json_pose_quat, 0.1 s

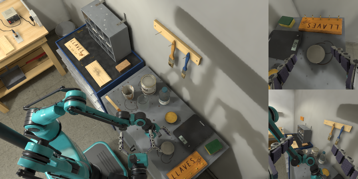R 407 -289 520, 55 83 -7, 83 -56 -5, 116. L 563 -329 96, 23 -60 -76, -94 -35 -1, 106. Camera 272 -596 1509, 23 43 -87, 79 -61 -9
{"right": {"position": [0.407, -0.289, 0.520], "rotation": [0.336, -0.653, -0.330, -0.593], "gripper": 0.116}, "left": {"position": [0.563, -0.329, 0.096], "rotation": [0.191, 0.770, -0.538, 0.285], "gripper": 0.106}}

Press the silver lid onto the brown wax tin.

{"right": {"rotation": [0.336, -0.652, -0.331, -0.593]}, "left": {"position": [0.565, -0.341, 0.055], "rotation": [0.194, 0.773, -0.536, 0.280]}}
